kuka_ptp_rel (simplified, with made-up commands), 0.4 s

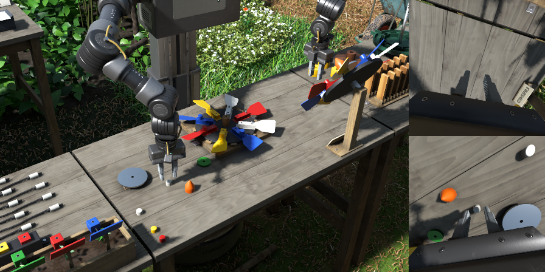R joints 84 37 -122 89 -55 -4 -29, 514 -324 47, 0 0 -100, -14 -99 0, 32. L joints 99 65 -125 130 -66 -14 -110, 350 400 146, 0 0 -100, 99 15 0, 32. Torso joints 883. Base. Camera 1664 -814 1119, -71 38 -59, 48 88 0

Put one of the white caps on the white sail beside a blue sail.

R: PTP_REL {A1 -2.04, A2 -0.48, A3 -0.16, A4 -1.31, A5 1.47, A6 -0.87, A7 -0.68}
L: PTP_REL {A1 0.01, A2 -0.03, A3 0.00, A4 0.03, A5 -0.02, A6 -0.01, A7 0.06}
